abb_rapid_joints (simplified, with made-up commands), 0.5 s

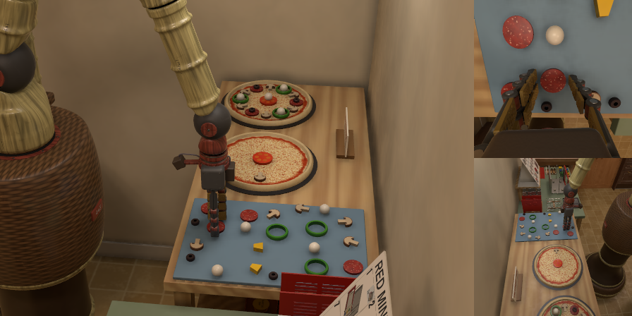R joints -3 19 42 100 -1 18 -6, 498 22 33, 1 0 -100, 17 -99 0, 53. Torso joints 335. Base. Camera 827 -1168 1042, -19 81 -56, 97 22 0
MoveAbsJ [-2.7,18.7,42.4,99.9,-0.6,18.3,-6.4], v10, fine, tool0;
g_MoveTo 52.7;
Set_torso [335.4];
Set_base [0.0,0.0,0.0];

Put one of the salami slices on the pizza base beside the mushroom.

MoveAbsJ [-2.7,18.8,42.4,99.8,-0.6,18.3,-6.5], v10, fine, tool0;
g_MoveTo 41.7;
